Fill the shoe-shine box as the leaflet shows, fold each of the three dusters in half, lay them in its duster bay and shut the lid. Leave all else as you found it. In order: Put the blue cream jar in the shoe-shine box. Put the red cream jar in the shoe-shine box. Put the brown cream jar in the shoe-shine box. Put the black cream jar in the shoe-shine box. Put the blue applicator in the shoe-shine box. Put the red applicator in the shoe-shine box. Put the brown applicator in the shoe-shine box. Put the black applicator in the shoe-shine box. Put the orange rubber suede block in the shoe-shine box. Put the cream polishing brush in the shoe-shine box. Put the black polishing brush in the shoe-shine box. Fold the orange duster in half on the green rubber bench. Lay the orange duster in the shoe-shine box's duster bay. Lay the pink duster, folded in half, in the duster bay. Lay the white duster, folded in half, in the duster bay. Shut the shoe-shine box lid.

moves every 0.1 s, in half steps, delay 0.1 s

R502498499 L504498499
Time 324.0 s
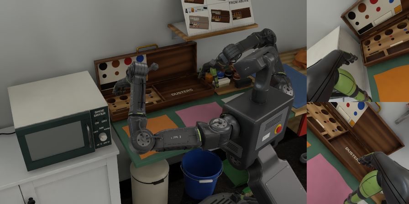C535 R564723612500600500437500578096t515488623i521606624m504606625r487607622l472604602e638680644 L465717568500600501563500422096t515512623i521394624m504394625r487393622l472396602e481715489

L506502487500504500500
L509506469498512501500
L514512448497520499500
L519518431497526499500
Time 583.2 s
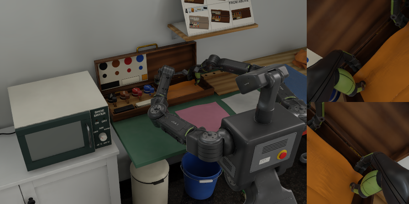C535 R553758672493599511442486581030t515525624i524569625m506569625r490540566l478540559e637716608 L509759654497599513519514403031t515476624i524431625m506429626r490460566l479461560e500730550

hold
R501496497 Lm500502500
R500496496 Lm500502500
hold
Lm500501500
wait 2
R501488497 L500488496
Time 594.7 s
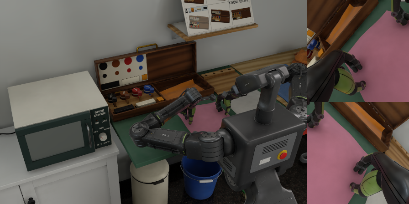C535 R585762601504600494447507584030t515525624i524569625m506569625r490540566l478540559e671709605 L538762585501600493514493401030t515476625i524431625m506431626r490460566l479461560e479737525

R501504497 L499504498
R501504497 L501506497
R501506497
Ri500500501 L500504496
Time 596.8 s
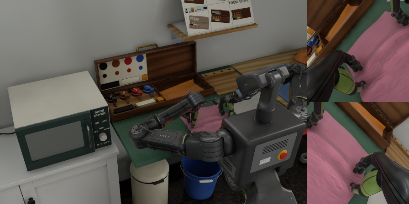C535 R588763595503600495447506585029t515525624i524566625m506570625r490540566l478540559e671709605 L541763578501600494514494401028t515476625i523435625m506430625r490460566l479461560e479738524

Lm500502500
Li500498501
hold
R503502490i500501500 L502502493m500503500
R505504485 L504504488
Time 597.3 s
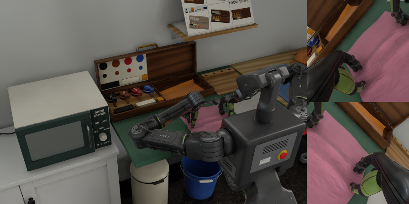C535 R588763595503600495447506585030t515525624i524568625m507570625r490540566l478540559e671709605 L541763578501600494514494401030t515476625i523432626m506430625r490460566l479461560e479738524

R506504481i500501500m499498499 L504504483i501500500
R506504481 L504504483m500500499
R505504485497500499500m499498500 L506504487i501504499m500498500
Ri501496500m500500501
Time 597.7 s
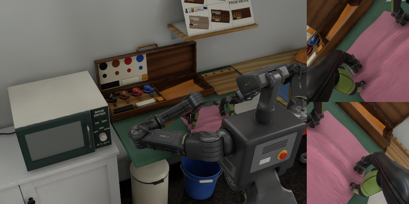C535 R588763593503600495447506585031t515525624i523572626m506568625r490540566l478540559e671709605 L541763576501600494514494401030t515475625i524427626m506433625r490460566l479461560e478738523

Rt500503499i500497499 L502504495i500505499
R502504493t500508499i500494499m500498499r500500498l501500499
Rt500510498i499493499m500496498r500500497l501500497 Li499505499
R502504493500500500500r500500497 L500504494501500502500
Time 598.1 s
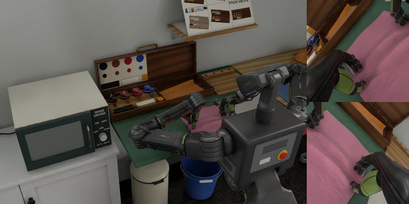C535 R588763592503600495447506585023t515531623i524572625m506566624r490540564l479540558e671709605 L542763576501600494514494401030t515475625i524429626m506431625r490460566l479461560e478738524

R503506492505500502500t500503499m500498500r500500497l501500498 L502506493505500502500i499505499
R503506492505498502500t500499501m500500501r500500497l500500498 L502504493507500502500
R503506492505498502500t500497501i500497500m500501501r500500497l500500498 L500504496509500501500i500501500
Rt500497501r500501498l500501498 L500506496i500499500
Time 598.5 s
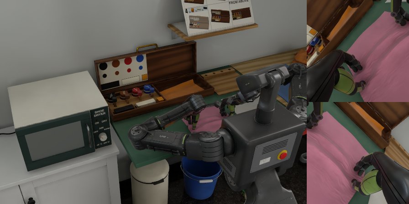C535 R588763592500600499447501585020t515533623i523571626m506565625r490540561l479540555e671709605 L542763575500600500514500401029t515476625i524434625m506431625r490460566l479461560e478739522

Rr500501500l500501500
R500506496t500498500l500500501 Li500498500m500501500
Rr500500502l500499502 L499504498
Rr500500502l500499502
R502506495t500499501r500500502 Lm500502500
Rt500499501l501500502 L501504497
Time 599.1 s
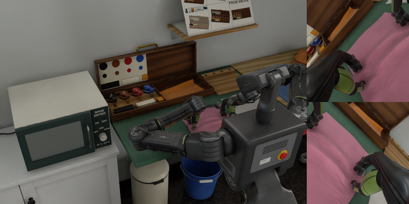C535 R589763592500600500447500585023t515530623i523571626m506565625r490541562l478540556e671709605 L542763575500600500514500401030t515475624i524432625m506430625r490460566l479461560e478739522

Rr500500502
Lt500495500i500503501m500505500
R502506495500500500500t500505499i500494499m500498500
Rt501510497i500491498m500496498r499500497l500500498 Lt500494500i500504500m500501500
Rt501513496i499490498m500494498 Lt500495499i500503499m500502499
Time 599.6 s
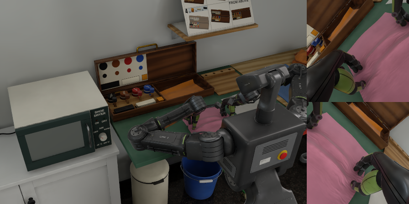C535 R589763592499600501447499585021t515531624i524569626m506564625r490541564l479540558e671709605 L542763575500600500514500401027t515474625i524433626m506433626r490460566l479461560e478739522

Rl500500498 L501504497t501491498i500506499m500504499r500500499l500500499
R499504498i499496499r500500497l501501498 Lt501486496i499508498m500507498r500500497l501500497
R501506497500500500500t500504499m500498500l501501498 Lt502485496i499508498m500507498
Rr500501497l500501498 Lt501490497i499508498r500500497l501499497
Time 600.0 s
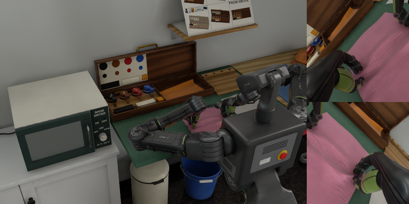C535 R588763592499600501447499585003t516543620i523562624m506559623r490541560l479540554e671710605 L542763575500600500514500401008t516461622i523438625m506439624r490460563l479461557e478739522

Ri500497500m500498500r500501497l500500498 L501504497r500500497l501500498
Rt500501501l500500498 Li499506499m500502500l500500498
Rm500498500r500501498l500501498 Lt500496499r500500497l500500498
Ri500496499m500498500 Lm500502500l500500498
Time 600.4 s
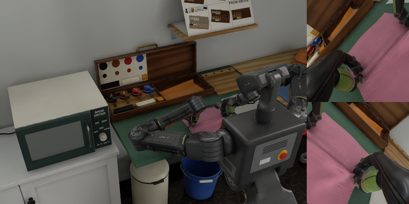C535 R588763592499600501447498585000t516545620i523561624m506558623r490542557l478541552e671710605 L542763576500600501514501401004t516459621i523439625m506441623r490460561l479460555e478739522

Rt499499501i500497499m500499500r500501499 Lt500498500r500499497l500499498
Rt499496502i500498500m500500501 Lt500500501i500504499m500501500l500499498
Rt499494502i500499500m500501501 Lt499502501i500503500m500500501
Rt499493503r500500501l501499501 L500504496t499503501i500502500m500499501r500498500
Rr500499503l501499502 Lr500499501l500500501
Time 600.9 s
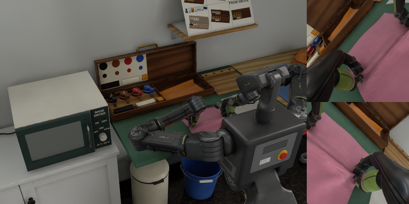C535 R589763592499600501447498585002t516542622i523561625m506558624r490542556l478542551e671710605 L542763576500600501514501401005t516460623i523440625m506441624r490459558l478459552e478739522

Rt500496502i500500501m500501501r500499504l501499503 Lt500503501r500499502l500501502
Rr500499504l500499503 Lr500500503l500501503
Rl500499503 Lt500502501r500501503l501501503
Ri501500500r500500503 Lr500501503
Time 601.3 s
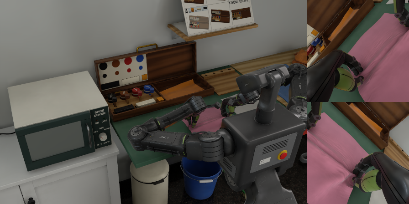C535 R589763592498600501447498585004t516540623i523561625m506558625r490541561l478540555e671710605 L542763576500600501514501401008t515463624i523440625m506441624r490459561l478460555e478739522

Rr500500502l501500502 Ll501500502
Ri500499500r500500502 Lr500500502l500500502
Rt500501500i500497500m500498500 Lt500497499i500504499m500501500
R500506496t500506498i499495499m500496499r500500498l500500499 Lt501492498i499506499m500503499r499500499l500500499
R502504495t501510497i499493498m500494498l500500498 Lt501488496i499508498m500505498r499500497l500500498
Ri499493498r500500497 Li499508498
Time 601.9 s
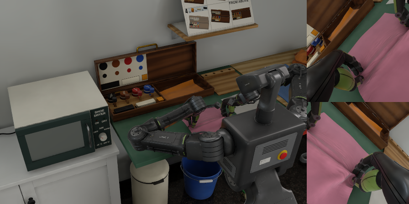C535 R588763592499600501448498585000t516543623i523560625m506556624r490541562l479540556e671710605 L541763576500600501514501401004t516460623i524441625m506442624r490459563l479460557e478739522

Rt500507497m500496498r500500497l500501498 L500504496m499504499r500500497l501499498
R502506495i499492498l500501498 Lr500499497l501499498
Rr500501497l500501498 Ll501499498
R502504495l500501498 Lt501491497i498508498m500503499r500499497l500500498
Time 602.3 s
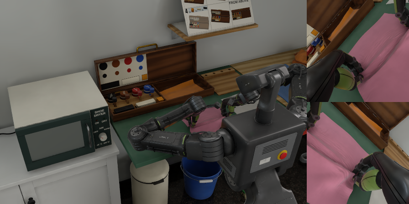C535 R588763592498600501448498585000t516545622i523559625m506554623r490541559l478541554e671710605 L541763576500600501514501401001t516459623i524442625m506445624r490459559l479459554e478739522

Rr499501498l500501498 Ll500500498
Rr499501498l500501498 Lr500499498l500499498
Lt501490496i499508497m500503498
Rr500501499 L500504496r500499499l500499499
